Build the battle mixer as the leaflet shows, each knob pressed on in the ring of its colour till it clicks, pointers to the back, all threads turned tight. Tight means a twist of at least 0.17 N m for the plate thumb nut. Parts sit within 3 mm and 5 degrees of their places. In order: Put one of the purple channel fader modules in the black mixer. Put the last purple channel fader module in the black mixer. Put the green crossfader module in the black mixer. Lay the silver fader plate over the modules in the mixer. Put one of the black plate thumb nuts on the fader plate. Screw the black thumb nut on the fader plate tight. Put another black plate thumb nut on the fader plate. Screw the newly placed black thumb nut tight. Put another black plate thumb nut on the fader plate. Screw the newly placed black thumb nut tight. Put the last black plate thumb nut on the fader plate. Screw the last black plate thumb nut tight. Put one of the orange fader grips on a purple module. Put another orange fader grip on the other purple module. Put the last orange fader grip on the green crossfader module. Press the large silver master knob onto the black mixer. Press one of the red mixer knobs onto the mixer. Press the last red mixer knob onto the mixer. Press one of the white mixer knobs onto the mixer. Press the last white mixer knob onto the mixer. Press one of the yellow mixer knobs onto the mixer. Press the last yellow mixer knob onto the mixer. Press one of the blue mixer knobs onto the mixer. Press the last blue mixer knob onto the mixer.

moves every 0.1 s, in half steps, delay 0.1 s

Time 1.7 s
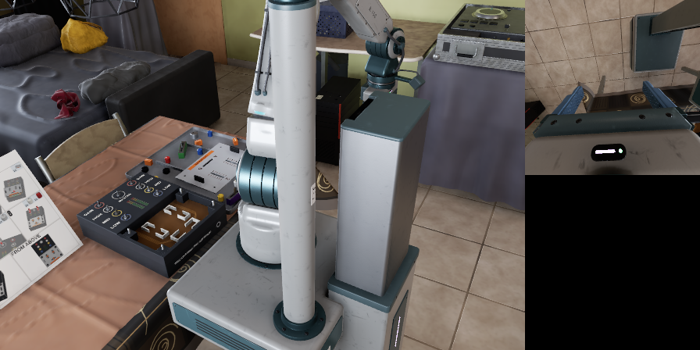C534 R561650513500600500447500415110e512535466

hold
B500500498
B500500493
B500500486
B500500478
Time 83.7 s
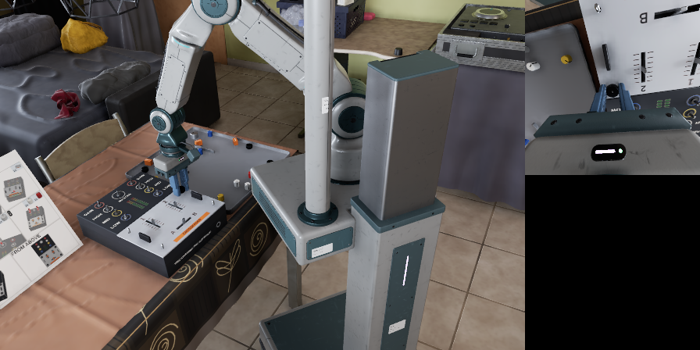C534 R430691516500600500431500428022e473556500

R500498500500614500500e492510449
R500498500500614500500
R500498500500614500500
R500498500500614500500
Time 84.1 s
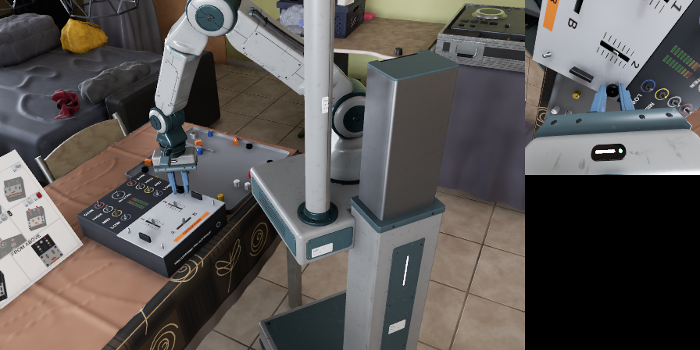C534 R430691516500600500400500506021e471558489

R500498500501614502500
R500498500501614502500
R500500500500616500500e495524450
R500500500498616501500
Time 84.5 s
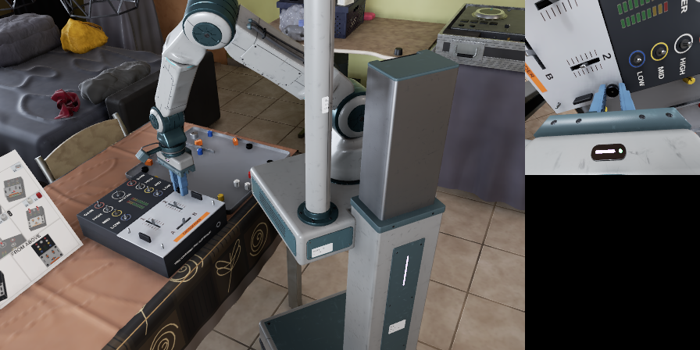C534 R430691516500600500440500580022e469562480

R500500500500614500500
R503500501500616500500
R502500499500616500500e495530454
R502502499498616501500
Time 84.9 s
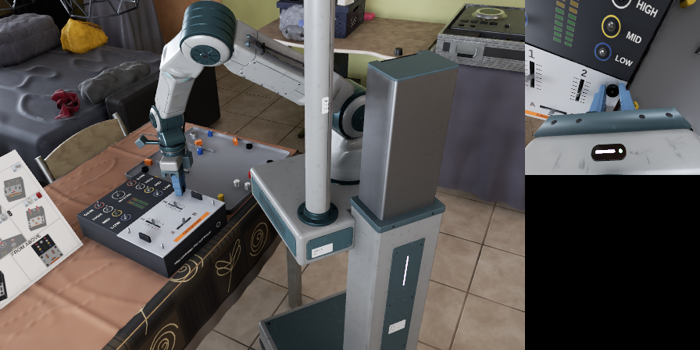C534 R430691516500600500522500598023e468567471

R500502500500608500500
R502502499500566500500
R500502500500524500500
hold
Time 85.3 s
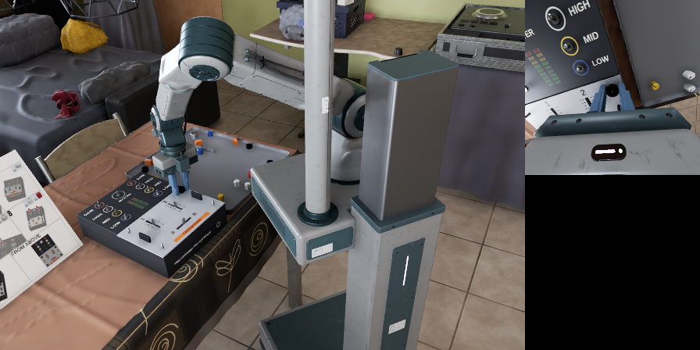C534 R430691516500600500575500566022e467572464

hold
R500502500500500500510
R500502500500500500506
hold
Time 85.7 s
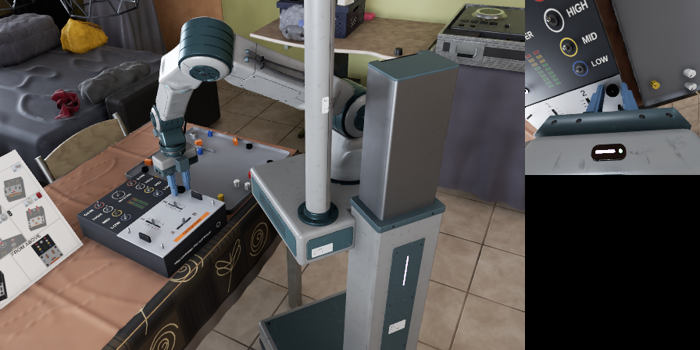C534 R430691516500600500576500566031e467572463

hold
R502496499
R502486499
R503476501500498500500
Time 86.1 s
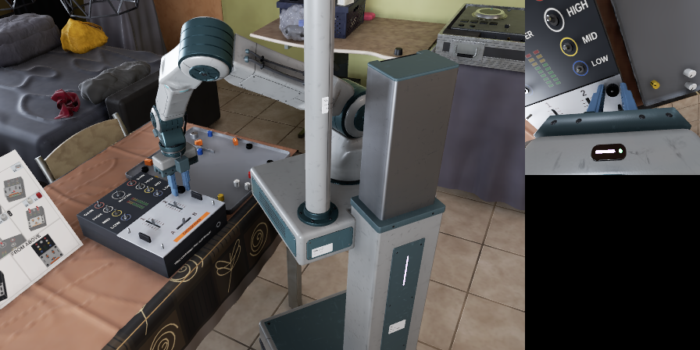C534 R430690516500600500575500566028e468572463

R508464507500488500500e516478501
R519460518500472500500e518468511
R537478534500448500500e512464536
R553502549500424500500
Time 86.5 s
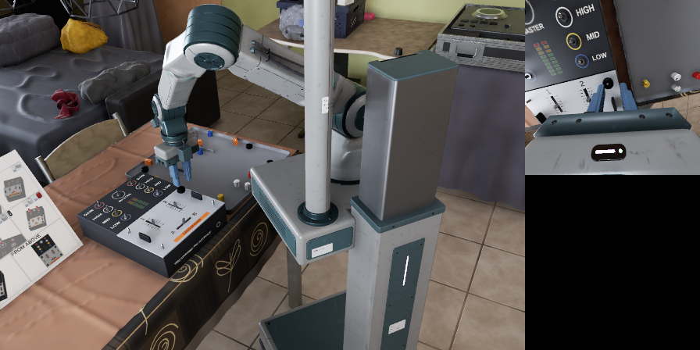C534 R433683519500600500564500577028e471567464

R561518558500408500500
R568520562502402499500
R570520563502400499500
R568522562502398499500
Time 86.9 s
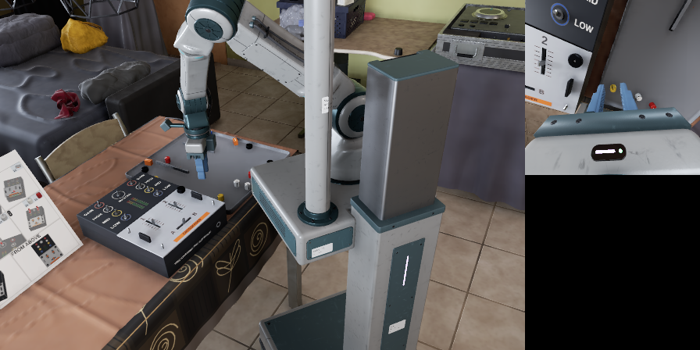C534 R447687531500600500500500600028e472559481

R568522562500398500500
R569520561500398500500e518484608
R570520563502398499500e525488607
R568520562502398499500
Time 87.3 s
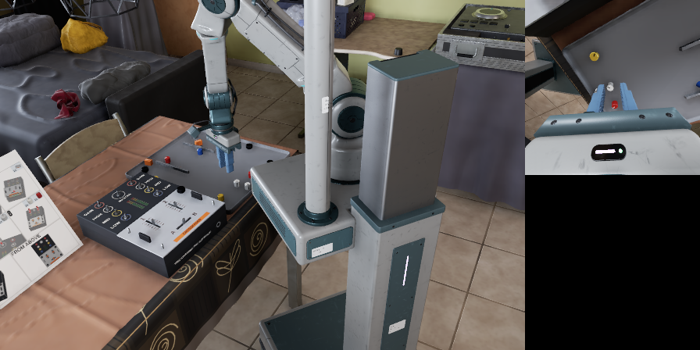C534 R462691545500600500430500572028e475554505

R568520563499398498500
R568520563499398498500
R569522561500398500500
R569522561500400500500
